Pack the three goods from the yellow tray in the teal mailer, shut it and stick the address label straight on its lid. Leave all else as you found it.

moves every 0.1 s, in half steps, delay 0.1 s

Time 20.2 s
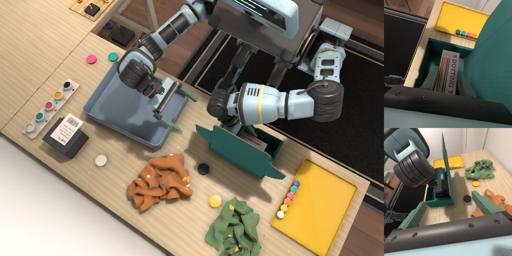C568 R482725351574553459452500412110e440745432 L538756335554577465446500416044e582695347

L500560496
L499576498
L497570499
L500554500
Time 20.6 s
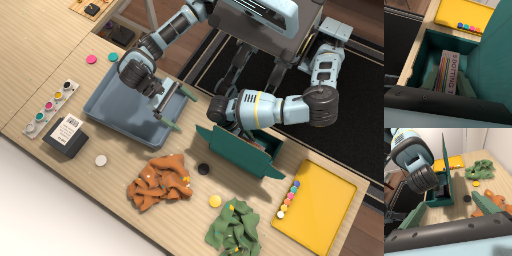C568 R482725351574553459452500412110e440745432 L538767334554577465446500416044e580701345

L500534500
L500518500
L500506500
hold
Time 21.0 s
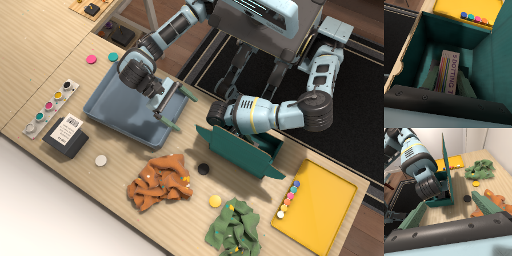C568 R482725351574553459452500412110e440745432 L538775334554576465446500416044e579705343

hold
L500500500
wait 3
L500500500500500500511
hold
hold
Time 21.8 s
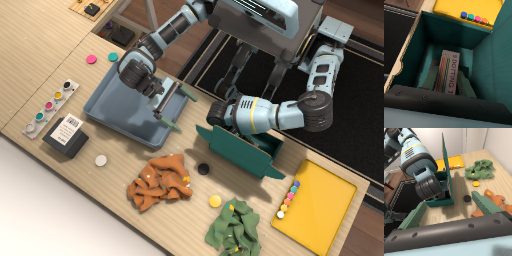C568 R482725351574553459452500412110e440745432 L538775334554576465446500416050e579705343

hold
L500494500
L500478500
L502454499
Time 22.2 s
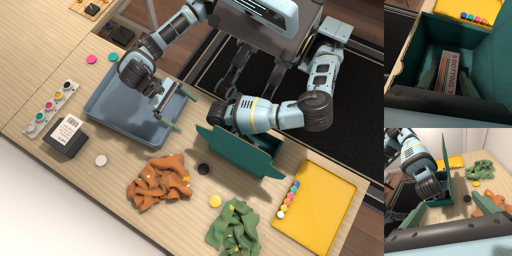C568 R482725351574553459452500412110e440745432 L538775334554576465446500416055e579705343

L505428497500504500500
L515422490500512500500
L531440477497526499500
L545466465495540498500
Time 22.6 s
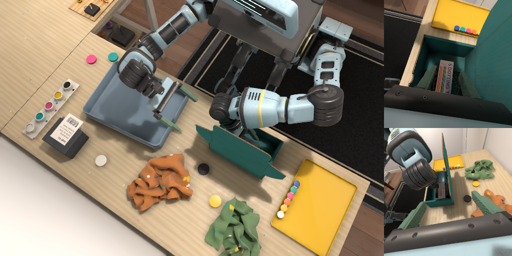C568 R482725351574553459452500412110e440745432 L540760333552577461441499420055e584698345

L555486458492550497500
L559496454492554497500e603488490
L561500453493556499500e618506489
L561498453495556498500e630532487
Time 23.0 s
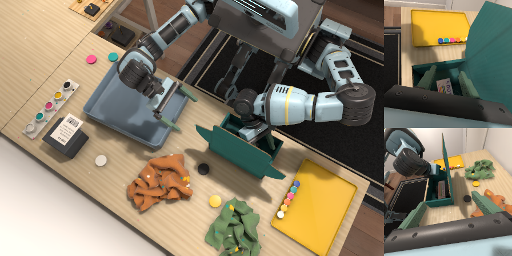C568 R482725351574553459452500412110e440745432 L552757324534573441415497447055e602694343

L560498455495556498500e643558489
L558498456492556497500e650578499
L559500458492556497500e654596515
L557502457492556497500e649600536
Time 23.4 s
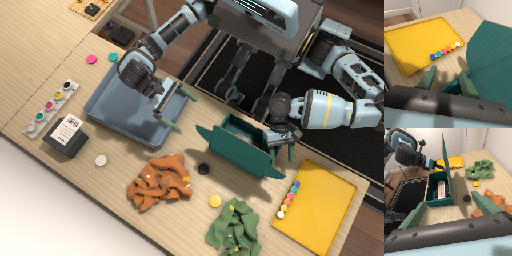C568 R482725351574553459452500412110e440745432 L565757315507570429401496487055e632705341

L550508454492558497500e638596555
L540516450492556497500e616578564
L525528449493554499500
L515534451493550499500
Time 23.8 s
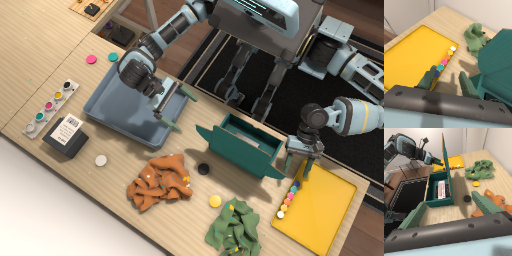C568 R482725351574553459452500412110e440745432 L575760305478566429404498528055e661724352

L509528461495538498500
L506518477497524499500
L500508491498510501500
hold
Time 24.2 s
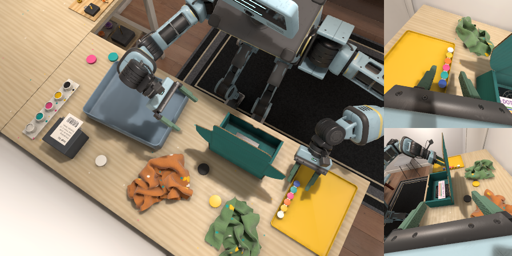C568 R482725351574553459452500412110e440745432 L577765298461564434414500551055e670730360

L500500500500500500500
hold
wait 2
L491510487500502500483
L484522472500504500500
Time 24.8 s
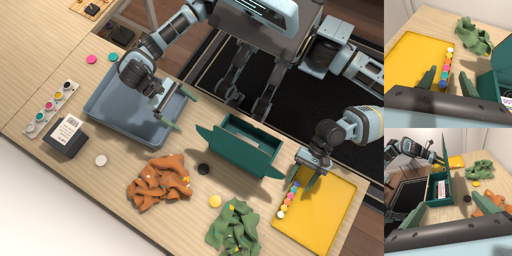C568 R482725351574553459452500412110e440745432 L577765297461564434414500551055e670731360

L476534458500506500500
L473540453500506500500
L475538456
L478532466
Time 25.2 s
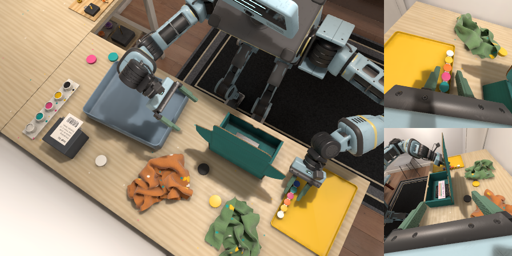C568 R482725351574553459452500412110e440745432 L572772288458564436416500554038e666730355

L485522479
L491516487
L496506493
hold
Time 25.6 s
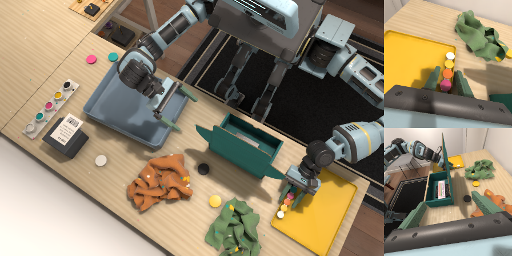C568 R482725351574553459452500412110e440745432 L569777284458564436416500554038e661730351

hold
L500500500500500500482
hold
hold
hold
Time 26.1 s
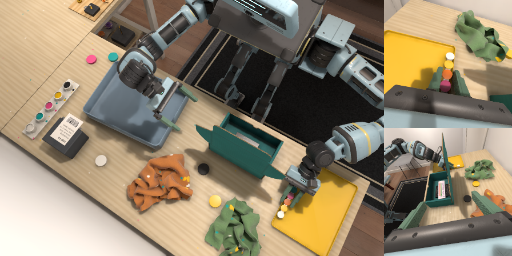C568 R482725351574553459452500412110e440745432 L569777284458564436416500554025e661730351

hold
hold
L502500499500500500505
hold
hold
L500500500
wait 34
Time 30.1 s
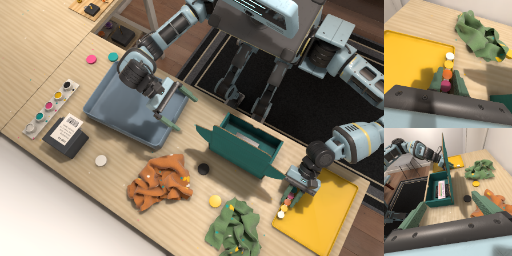C568 R482725351574553459452500412110e440745432 L569777284458564435416500554025e661730351

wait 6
L500498500
L500486500
L501470502
L503448510500506500500e511486508
L506434524500514500500e524486519
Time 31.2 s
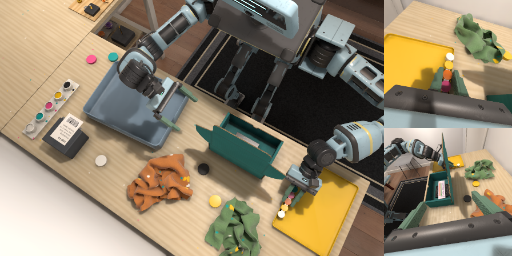C568 R482725351574553459452500412110e440745432 L569773284458564436416500555023e661730351

L513434547500528500500
L522440569500542500500
L526442586500552500500
L525446593500556500500
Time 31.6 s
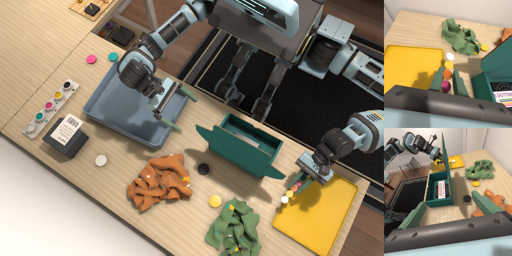C568 R482725351574553459452500412110e440745432 L572759296444564447432500573023e669729359

L509456592500558500500
L488466585500558500500
L453484574501558497500
L423500565502558499500
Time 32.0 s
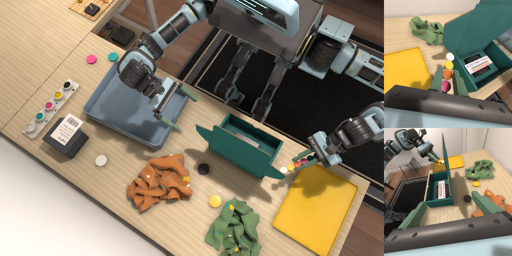C568 R482725351574553459452500412110e440745432 L572750314427564474467501594023e676732368

L407510559502558499500
L403510557500556500500
Re499500498 L403510557500556500500e422474432
L406510558500556500500e412474435
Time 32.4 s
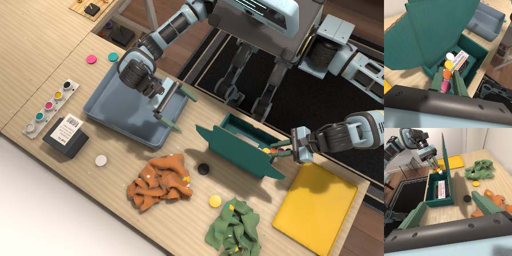C568 R482725351574553459452500412110e440745432 L552752327424565507509500600023e666727355

L409508554500554500500
L416508550500550500500
L435506540501540502500
L457504526501526502500
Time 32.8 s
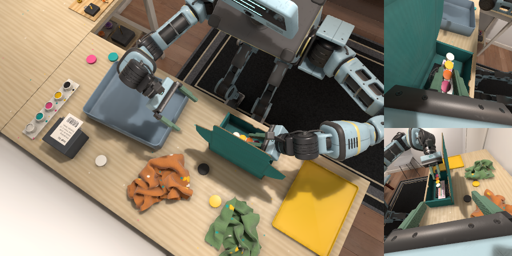C568 R482725351574553459452500412110e440745432 L533753338432565535546500589023e646723342

L480502513500512500500
L494500505500504500500
hold
L501500497
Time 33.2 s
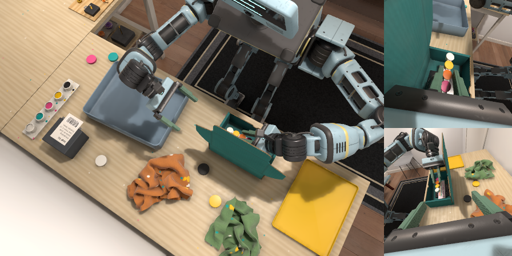C568 R482725351574553459452500412110e440745432 L529754340435564541554500584023e638723339

hold
hold
hold
L498514501
L497530499
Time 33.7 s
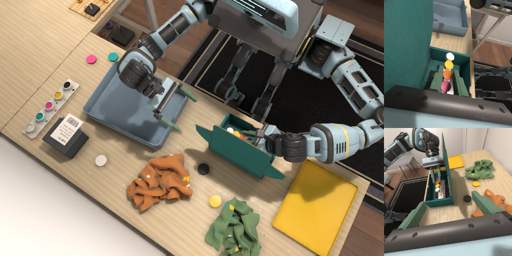C568 R482725351574553459452500412110e440745432 L529754340435564541553500585023e638723339

L497550499e499512498
L497564499
L497560499
L500546500
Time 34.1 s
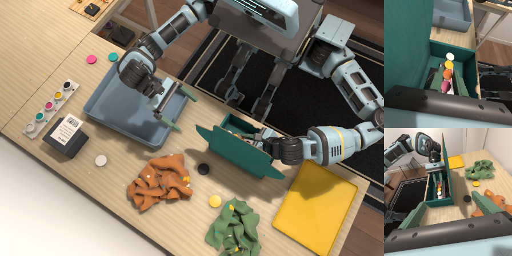C568 R482725351574553459452500412110e440745432 L528764340435564541553500585023e638726338

L500528500
L500516500
hold
hold
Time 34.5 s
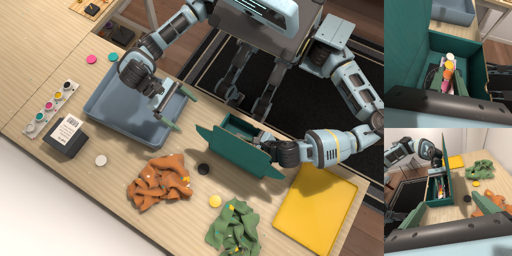C568 R482725351574553459452500412110e440745432 L528770340435564541553500585023e638729338

hold
L500500500500500500500
hold
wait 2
R500500500500500500460 L500500500500500500527
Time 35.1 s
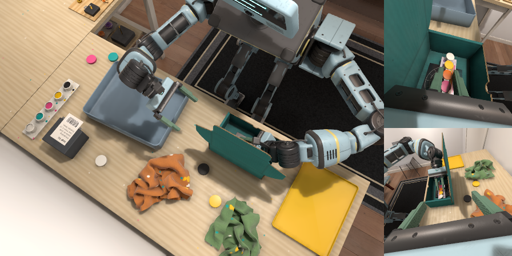C568 R482725351574553459452500412110e440745432 L528770340435564541553500585023e638729338

R500500500500500500460
R500500500500500500460
R500500500500500500460
R500500500500500500460
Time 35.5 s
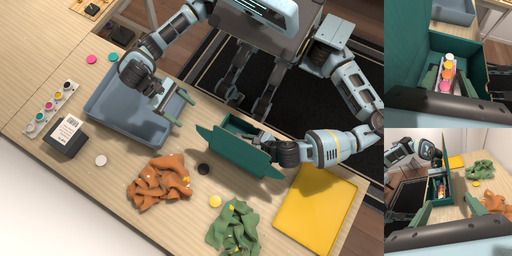C568 R482725351574553459452500412072e440745432 L528770340435564541553500585050e638729338

R500500500500500500471
hold
hold
R506500495501500502500 L500494500
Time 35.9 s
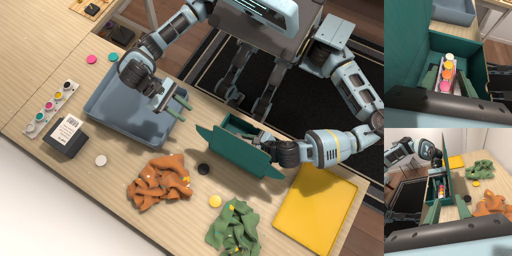C568 R482725351574553459452500412036e440745432 L528770340435564541553500585050e638729338

R520500483502502504500 L500476500499500498500
R542498467504506507500 L507452496
R563498452506510511500 L518424486500502500500
R567498447506510512500 L537412472501502502500
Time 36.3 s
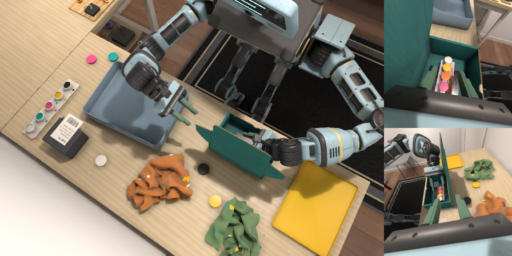C568 R488725346571557458450500414036e442743429 L529763339435564541553500585050e638727338

R550498461505506509500 L559418454502502504500
R526498480502504504500 L573428442502502504500e538486517
R510500493 L579434435502502504500e532488517
L582434433503504505500e523488513
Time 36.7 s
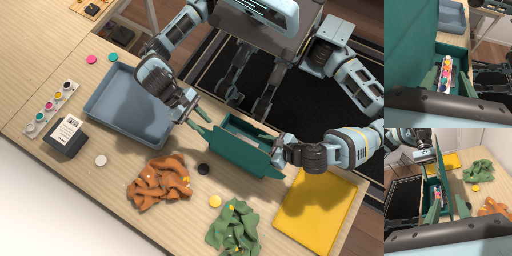C568 R497724339566562457446500416036e449737422 L542746329434562542554500584050e644724341

L584438432505504504500e514486509
L584434432504502503500
L582436433502502504500
L578442433502504504500
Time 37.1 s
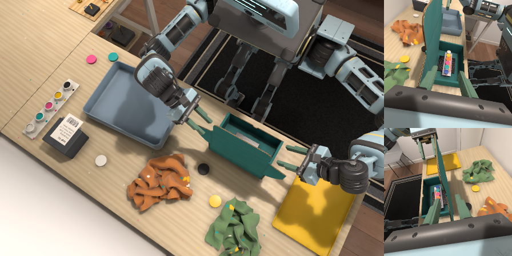C568 R498725339566561457446500416036e449738422 L561732314433559545556500583050e648721344

L564450433504504503500
L534470435504502503500
L485506440502502504500
L441540443502502504500
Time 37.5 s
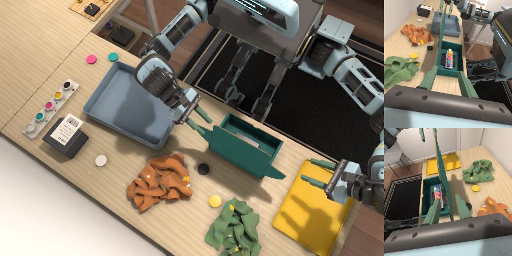C568 R498725339566561457446500416036e449738422 L572723301432556548557500582050e642718341

L415560445504502503500
L413560450504502503500
L433548462
L456532476501500502500
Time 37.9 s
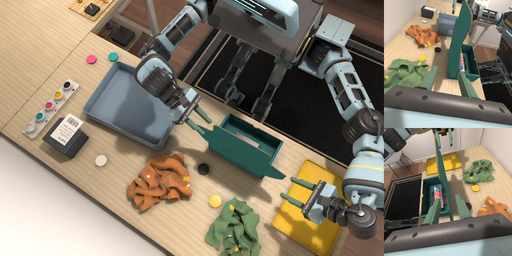C568 R497725339566561457446500416036e449738422 L557734290432553550559500581050e620720335

L479514490500500500500
hold
hold
L500502500
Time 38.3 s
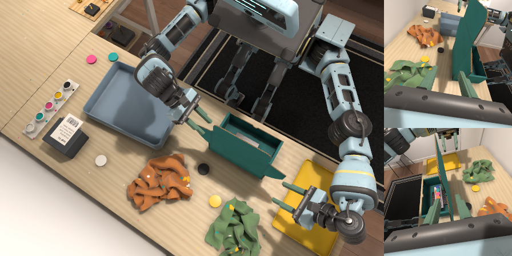C568 R498725339566561457446500416036e449738422 L553737288432553550559500581050e609720334

hold
hold
hold
R513512495500498500500 L497504506
R530524489 L492510515
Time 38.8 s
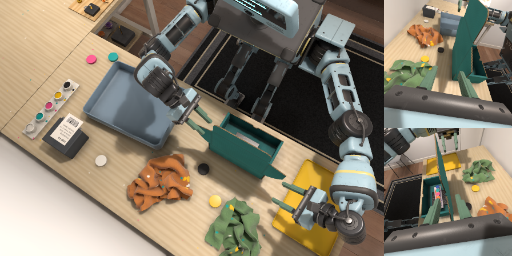C568 R498725339566561457446500416036e449738422 L553737288432553550559500581050e609721334

R544536482501498502500 L490518523
R546540476500498500500 L489518526e551508503
R538536478 L491512518
R525526483500500500500 L496506509
